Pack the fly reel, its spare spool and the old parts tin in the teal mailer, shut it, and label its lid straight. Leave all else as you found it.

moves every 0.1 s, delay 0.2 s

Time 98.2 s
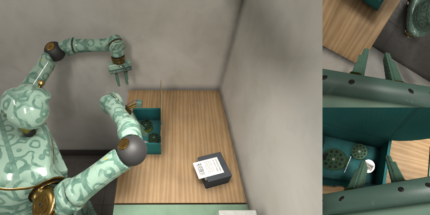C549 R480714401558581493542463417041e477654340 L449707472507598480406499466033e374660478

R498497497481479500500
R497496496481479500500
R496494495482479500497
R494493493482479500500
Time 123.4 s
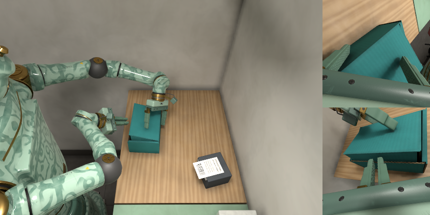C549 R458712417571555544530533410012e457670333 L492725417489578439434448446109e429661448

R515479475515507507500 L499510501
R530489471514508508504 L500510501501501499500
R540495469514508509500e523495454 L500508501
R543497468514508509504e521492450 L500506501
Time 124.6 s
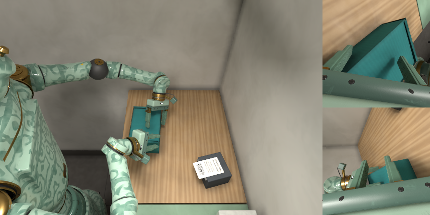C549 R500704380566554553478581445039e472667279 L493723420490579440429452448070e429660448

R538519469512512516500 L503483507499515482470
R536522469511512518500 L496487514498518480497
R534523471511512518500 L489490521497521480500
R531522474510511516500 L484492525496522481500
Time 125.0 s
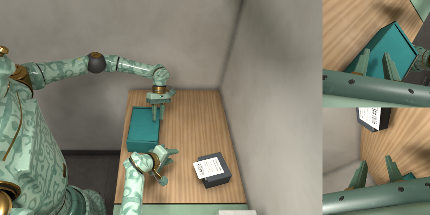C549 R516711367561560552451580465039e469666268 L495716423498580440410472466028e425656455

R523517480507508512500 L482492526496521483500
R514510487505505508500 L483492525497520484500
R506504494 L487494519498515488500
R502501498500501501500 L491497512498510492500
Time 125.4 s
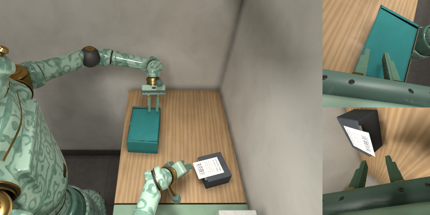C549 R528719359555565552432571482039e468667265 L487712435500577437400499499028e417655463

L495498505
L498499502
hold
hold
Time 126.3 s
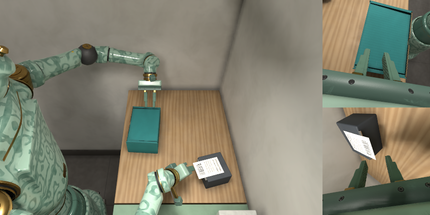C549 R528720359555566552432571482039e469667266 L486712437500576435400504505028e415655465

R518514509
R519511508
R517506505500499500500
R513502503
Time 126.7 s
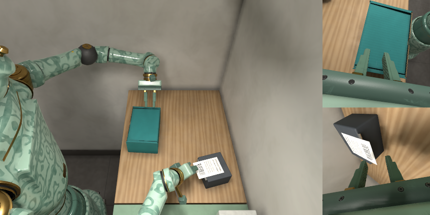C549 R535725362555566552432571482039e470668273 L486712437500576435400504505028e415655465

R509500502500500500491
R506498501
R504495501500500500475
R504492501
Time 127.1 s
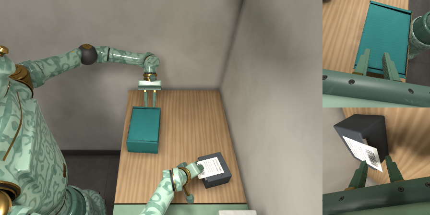C549 R540725363554566552432571481031e471667277 L486712437500576435400504505028e415655465

R506491502500500500486
R505494502
R501502501
R501501500
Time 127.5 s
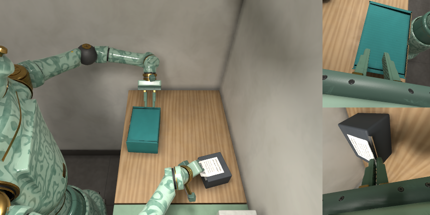C549 R541721364554566552432571481000e472665278 L486712437500576435400504505028e415655465

R501499501
R501495501
R502490501
R503484501
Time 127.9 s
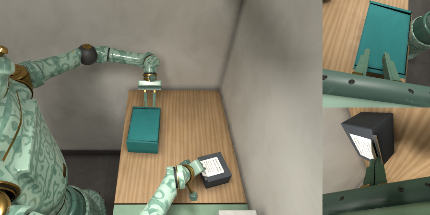C549 R542721364554566552432571481000e472664278 L486712437500576435400504505028e415655465

R503478501
R503470501e504481497
R501467501e504480496
R494469506502501498500e502486495
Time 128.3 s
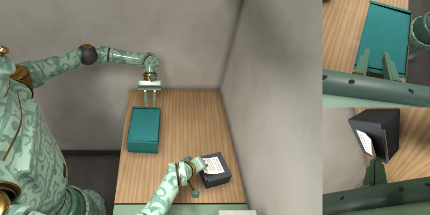C549 R543712365554566552432571481000e473659277 L486712437500576435400504505028e415655465

R486476513504502497500
R476487523505503495500
R467497532506505494500
R462500536504509495500
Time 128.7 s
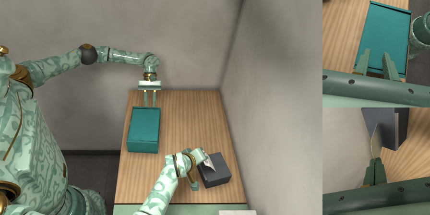C549 R539702368557562553434573485000e474657276 L486712437500576435400504505028e415654465

R461497536502513497500
R460495535501514499500
R460495535501515500500
R460496534500515500500
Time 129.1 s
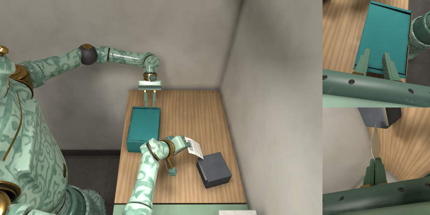C549 R523701383567557547437577498000e472666287 L486712437500576435400504505028e415655465

R460496534499515499500
R460495534499513500500e484511555
R459494535499510501500e481507553
R458493535498505502500e480504548
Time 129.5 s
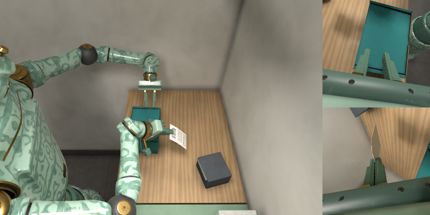C549 R504700399576557530437577512000e467672310 L486712437500576435400504505028e415655465

R458492535498500503500e480500542
R459491534498495505500
R462491532498492506500
R471494524498492505500
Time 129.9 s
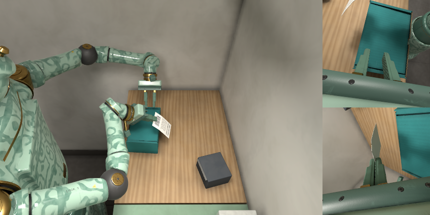C549 R488697412575561527435575513000e459673328 L486712437500576435400504505028e415655465

R482496516499494503500
R492498507
R497498502
R499499500500499500500
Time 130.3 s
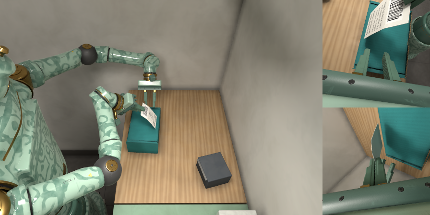C549 R477695422568566532430571504000e455671334 L486712437500576435400504505028e415655465

hold
hold
R500504498500501500500
R499509498
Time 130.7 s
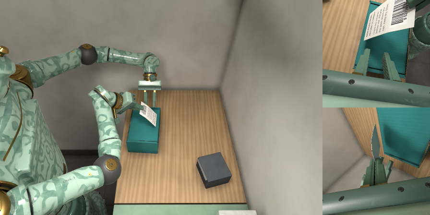C549 R477695422568566533429571503000e456671334 L486712437500576435400504505028e415655465

R498513498
R498513498
R499510499
R499507499
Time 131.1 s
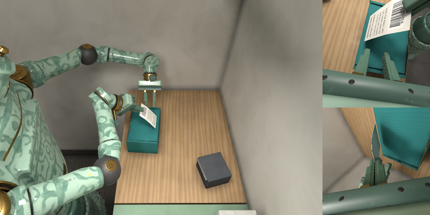C549 R477699421568566532429571504000e455673333 L486712437500576435400504505028e415655465

R497506500
R494508500
R491510501
R489512500e496504502 L499500499
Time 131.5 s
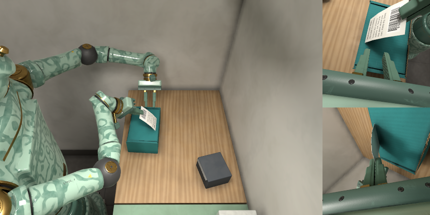C549 R476702421568566532429571504000e454675333 L486712437500576435400504505028e415655465

R488515500e495505502 L499500495
R488518500e494507502 L499501490
R490518500 L498503482
R492517500 L497505475500501500500
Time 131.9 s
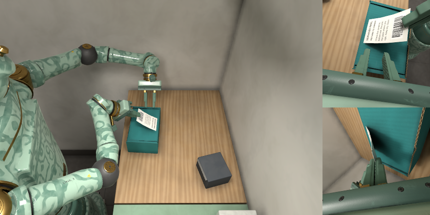C549 R472709421568566532429571504000e452678333 L486712436500576435400504505028e415655465

R494515500 L496507469
R496512500 L496508467
R498507500 L497509472
L498512479
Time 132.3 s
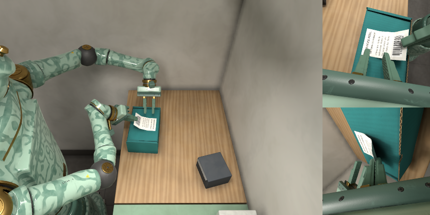C549 R469716422568566532429571504000e450680333 L484715423499577436400504506028e414657465

L499513488
L500512494
L500509498
L500505499
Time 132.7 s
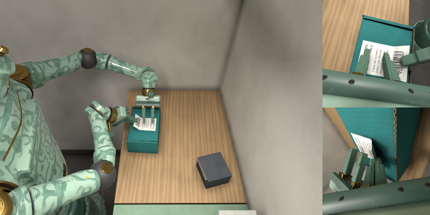C549 R469717422568566532429571504000e450680333 L484720417499576435400504506028e415660463

L499503500501500499500
hold
hold
R499499500500500500516
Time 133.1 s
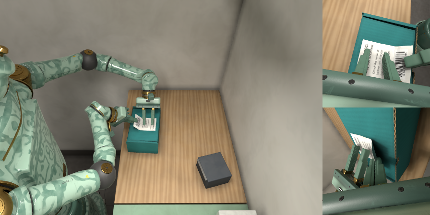C549 R469717422568566532429570504000e450680333 L484721417500577436400504506028e415661463

hold
R498499500
hold
hold
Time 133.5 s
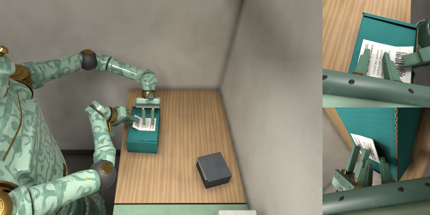C549 R469717422568566532429570504016e450680334 L484722417499577436400504506028e415661463

R497500499 L500502500
R494499500
R490499501
R487499501
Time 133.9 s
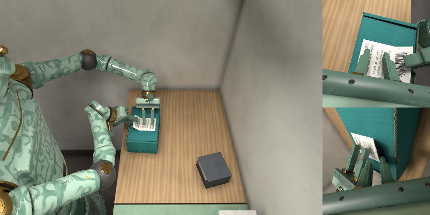C549 R467717422568566532429570504016e449681334 L484722417500577436400504506028e415661463

R484498501
R484498500
R488496497e498502502
R494493493500500500505 L499501500
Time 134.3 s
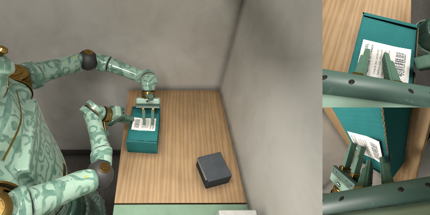C549 R462716422568566532429570504016e446683335 L484722417500577436400504506028e415661463

R497486488 L497497500
R499478483500500500515 L492492500
R503469479 L481489501
R509461477500501499517 L472492501
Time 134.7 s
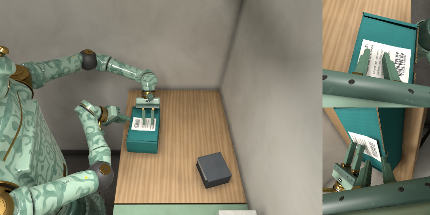C549 R459712418568566532429570504034e448684332 L483721417500577436400504506028e414660465

R513456477e510498489 L475501501e481496514
R515455477499501500517e509496492 L485508501
R515455477 L494510501
R514459479 L498509500
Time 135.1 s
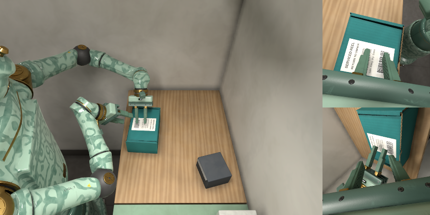C549 R463695409568566532429571504067e452684327 L474720418500577436400505506028e406659471

R508474487500500499500 L499505499
R503490495 L499501499
L499496499
L500489500500500501505
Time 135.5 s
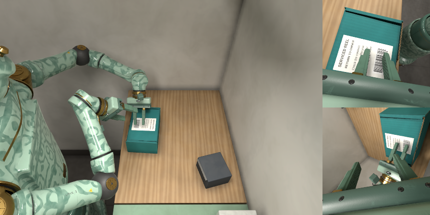C549 R467682402568566532429571504071e452684326 L473722418500577436400505506028e406660471

L500477506
L501468514500500500513
L501464525
L502464533500500500512
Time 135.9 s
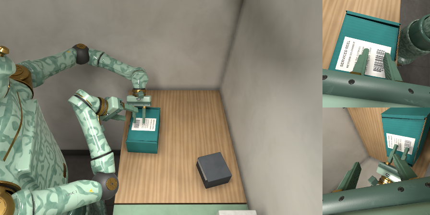C549 R467682402568566532430571504071e452684326 L473716419499577436400504506043e405656472

L502464538
L502464538500501500510
L502465537
L502468533500500500504
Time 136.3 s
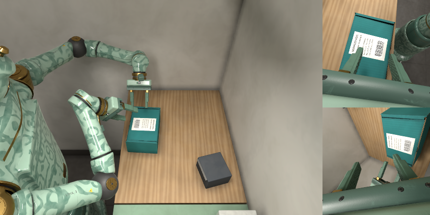C549 R467682402568566532430571504071e452684326 L474700434500577436400504506066e402648475

L502476525
L501485515
L500493507
hold
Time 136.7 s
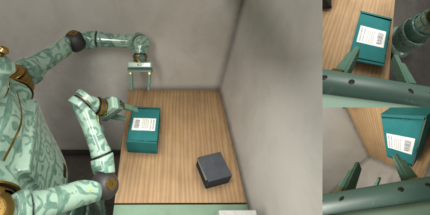C549 R467682402568566532430571504071e452684326 L475689446500577436400504506070e403643475

hold
hold
hold
hold
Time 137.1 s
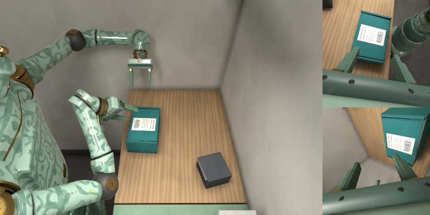C549 R467682402568566532430571504071e452684326 L475688448499577436400504506070e403643475

L500500499
hold
hold
hold
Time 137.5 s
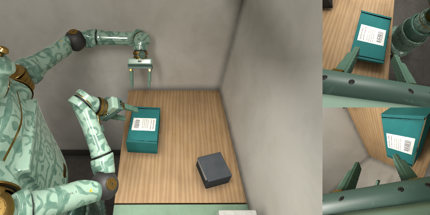C549 R467682402568566532430571504071e452684326 L475688447499577436400504506070e403643474

hold
hold
hold
hold
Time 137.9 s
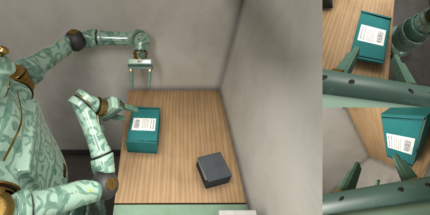C549 R467682402568566532430571504071e452684326 L475688447499577436400504506070e403643474

done
